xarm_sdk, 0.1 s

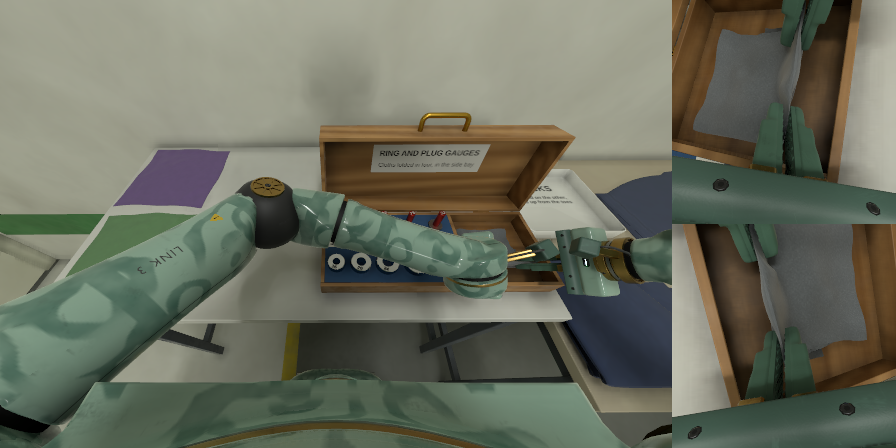R 359 -399 45, 39 34 -86, 91 1 42, 4. L 355 -318 45, 34 -61 -71, -91 -2 -42, 5. Base. Head 0 54. Camera 148 0 480, 58 0 -81, 0 -100 0
right.set_servo_cartesian([359.1, -399.1, 44.9, 154.0, -17.5, 99.3])
right.set_gripper_position(35)
left.set_servo_cartesian([355.0, -317.7, 45.4, -149.2, -34.2, -107.4])
left.set_gripper_position(37)
base.move(0.0, 0.0, 0.0)
head.move(0.1, 54.4)

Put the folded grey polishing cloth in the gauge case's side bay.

right.set_servo_cartesian([355.6, -399.4, 44.5, 155.0, -17.7, 98.9])
right.set_gripper_position(39)
left.set_servo_cartesian([350.5, -318.0, 44.9, -150.4, -34.5, -106.7])
left.set_gripper_position(38)
base.move(0.0, -0.1, 0.0)
